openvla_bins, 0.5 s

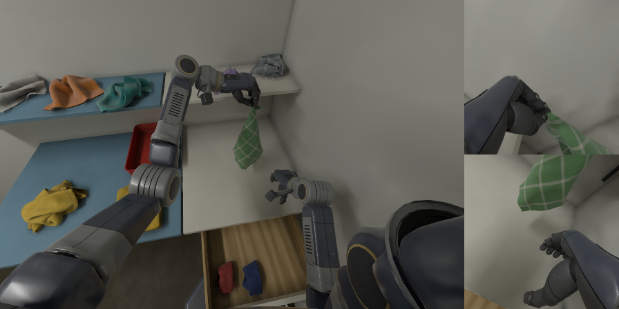R 176 138 678, 0 61 79, -18 -78 60, 79, tips 15 0 124, 21 93 125, 4 94 125, -12 94 122, -28 95 107. L 74 -167 587, 49 44 75, -84 46 28, 0, tips 13 -44 122, 21 -48 125, 4 -46 125, -13 -47 122, -28 -49 109. Base. Head -10 52. Camera 1490, 0 -61 -79

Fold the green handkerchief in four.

128 128 128 128 128 128 209 128 128 128 128 128 128 128 128 128 128 128 128 128 128 128 128 128 128 128 128 128 0 128 128 128 128 128 128 128 128 128 128 128 128 128 128 128 128 128 128 128 128
